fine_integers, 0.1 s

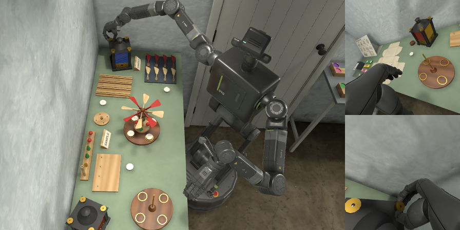R 167 -856 177, 0 0 -100, 58 -82 -1, 17, tips 15 30 124, 24 62 125, 7 62 124, -10 40 58, -21 40 53. L 483 203 287, 0 0 -100, -100 0 0, 96, tips 15 12 123, 21 -106 124, 4 -106 125, -13 -107 122, -28 -104 102. Base. Camera 995 431 1521, -45 -37 -81, -74 67 10
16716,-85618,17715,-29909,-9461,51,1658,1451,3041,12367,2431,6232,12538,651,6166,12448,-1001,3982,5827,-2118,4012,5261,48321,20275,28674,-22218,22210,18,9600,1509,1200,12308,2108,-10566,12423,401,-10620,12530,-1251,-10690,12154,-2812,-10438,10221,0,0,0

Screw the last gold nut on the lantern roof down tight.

16823,-85586,17781,-30895,-5636,14,139,1752,4598,11866,2264,5520,12300,599,5541,12222,-991,4091,5725,-2103,4101,5155,48335,20291,28671,-22217,22212,13,9600,1509,1200,12308,2108,-10566,12423,401,-10620,12530,-1251,-10690,12154,-2812,-10438,10221,9,-5,4
